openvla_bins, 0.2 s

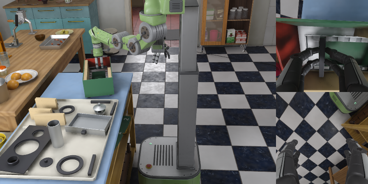R 198 -276 2470, 5 87 49, -76 35 -55, 126, tips 18 -74 147, 18 74 147, -18 74 147, -18 -74 147. L -280 -188 2148, 6 87 48, 14 47 -87, 10, tips 18 14 144, 18 -13 144, -18 -13 144, -18 13 144. Base. Camera 1756, -5 -87 -49

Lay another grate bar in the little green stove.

128 128 128 128 128 128 255 128 128 128 128 128 128 128 128 128 128 128 128 128 131 130 128 128 128 0 128 128 128 128 128 128 128 128 128 128 128 128 128 128 128
